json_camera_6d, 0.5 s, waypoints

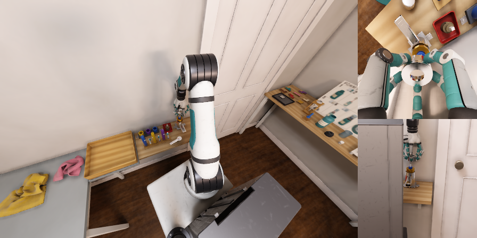R 16 -54 956, 0 63 78, -36 -73 59, 51, tips 0 -33 146, 31 -10 146, 20 27 145, -20 28 146, -33 -10 145. Camera 900, 0 -63 -78
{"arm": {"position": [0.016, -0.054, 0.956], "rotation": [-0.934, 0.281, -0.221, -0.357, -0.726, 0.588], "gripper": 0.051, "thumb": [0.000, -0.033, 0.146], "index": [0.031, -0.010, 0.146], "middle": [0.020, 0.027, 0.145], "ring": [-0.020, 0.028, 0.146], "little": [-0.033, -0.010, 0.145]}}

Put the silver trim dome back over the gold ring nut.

{"arm": {"position": [0.004, -0.025, 0.992], "rotation": [-0.934, 0.278, -0.226, -0.358, -0.725, 0.588], "gripper": 0.036, "thumb": [0.000, -0.011, 0.135], "index": [0.002, -0.001, 0.130], "middle": [0.003, 0.004, 0.131], "ring": [-0.001, 0.002, 0.130], "little": [-0.004, -0.003, 0.131]}}
